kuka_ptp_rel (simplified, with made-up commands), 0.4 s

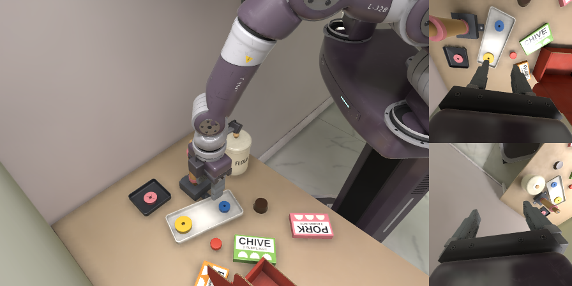R joints 12 -4 22 120 0 42 -12, 333 -245 406, 0 0 -100, 0 100 0, 94. L joints -4 42 24 90 0 22 38, 464 163 196, 0 0 -100, -57 82 0, 49. Torso joints 736. Base. Camera 488 588 783, -5 -69 -72, -100 6 1

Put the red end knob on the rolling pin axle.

R: PTP_REL {A1 0.00, A2 -0.92, A3 1.84, A4 -1.02, A5 0.00, A6 0.10, A7 -0.01}
L: PTP_REL {A1 3.33, A2 5.26, A3 -2.86, A4 1.47, A5 0.78, A6 -3.62, A7 12.01}
SET_torso({t1 1.2})
